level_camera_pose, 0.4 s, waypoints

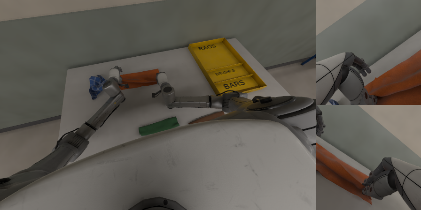R 3 635 518, -13 84 53, -15 -55 82, 0, tips 17 42 135, 26 53 135, 6 51 135, -11 47 60. L -282 627 548, -6 87 50, 15 50 -85, 60, tips 13 -13 133, 26 -89 135, 7 -89 135, -11 -43 71. Base. Camera 1461, 0 90 44, 100 0 0
R501659379487584553485445582000t500500500i500500500m500500500r500500500 L429657387494587550515550415060t500500500i500500500m500500500r500500500 B500500500

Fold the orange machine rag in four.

Rt503521492i497490496m500491495 L429657388495588548516548414065t499505499i500501500m499500500r500499500
